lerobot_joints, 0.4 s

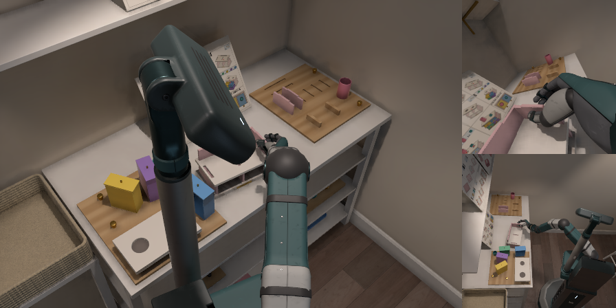R joints -62 62 85 -36 79, 390 690 909, -19 90 -39, 98 17 -7, 21, tips 15 30 124, 21 65 125, 5 67 125. Torso joints 653. Base. Camera -162 -244 1980, 29 62 -73, 91 -42 0
{"j1.pos": -61.7, "j2.pos": 62.0, "j3.pos": 84.8, "j4.pos": -35.6, "j5.pos": 79.0, "grip.pos": 22, "thumb_x.pos": 15.1, "thumb_y.pos": 29.7, "thumb_z.pos": 123.9, "index_x.pos": 20.7, "index_y.pos": 65.5, "index_z.pos": 125.2, "middle_x.pos": 4.7, "middle_y.pos": 66.9, "middle_z.pos": 125.0, "t1.pos": 653.1, "forward.pos": 0.0, "left.pos": 0.0, "turn_left.pos": 0.0}

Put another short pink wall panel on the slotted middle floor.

{"j1.pos": -59.5, "j2.pos": 59.9, "j3.pos": 82.8, "j4.pos": -30.6, "j5.pos": 78.4, "grip.pos": 23, "thumb_x.pos": 15.5, "thumb_y.pos": 28.0, "thumb_z.pos": 124.4, "index_x.pos": 20.6, "index_y.pos": 65.1, "index_z.pos": 125.9, "middle_x.pos": 4.7, "middle_y.pos": 64.9, "middle_z.pos": 125.0, "t1.pos": 653.0, "forward.pos": 0.0, "left.pos": 0.0, "turn_left.pos": 0.0}
